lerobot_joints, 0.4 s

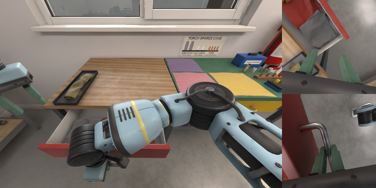R joints 124 -10 -101 99 85 -80 20, 344 130 692, 2 0 -100, -100 0 -2, 12. L joints 124 68 -61 112 103 -112 87, 455 355 909, 0 -8 -100, -64 76 -6, 50. Torso joints 240. Base. Head 0 42. Camera 247 0 1146, 74 0 -67, 0 -100 0
{"right_j1.pos": 124.2, "right_j2.pos": -10.1, "right_j3.pos": -101.0, "right_j4.pos": 98.9, "right_j5.pos": 84.8, "right_j6.pos": -80.5, "right_j7.pos": 20.1, "right_grip.pos": 11, "left_j1.pos": 123.9, "left_j2.pos": 67.8, "left_j3.pos": -60.5, "left_j4.pos": 112.1, "left_j5.pos": 103.1, "left_j6.pos": -111.7, "left_j7.pos": 87.4, "left_grip.pos": 45, "t1.pos": 239.8, "forward.pos": 0.0, "left.pos": 0.0, "turn_left.pos": 0.0, "pan.pos": -0.1, "tilt.pos": 42.0}

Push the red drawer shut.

{"right_j1.pos": 125.5, "right_j2.pos": -9.5, "right_j3.pos": -102.0, "right_j4.pos": 95.9, "right_j5.pos": 81.1, "right_j6.pos": -80.5, "right_j7.pos": 18.1, "right_grip.pos": 6, "left_j1.pos": 123.8, "left_j2.pos": 67.8, "left_j3.pos": -60.6, "left_j4.pos": 112.0, "left_j5.pos": 103.0, "left_j6.pos": -111.7, "left_j7.pos": 87.4, "left_grip.pos": 45, "t1.pos": 239.8, "forward.pos": 0.0, "left.pos": -0.2, "turn_left.pos": 0.0, "pan.pos": -0.1, "tilt.pos": 42.0}
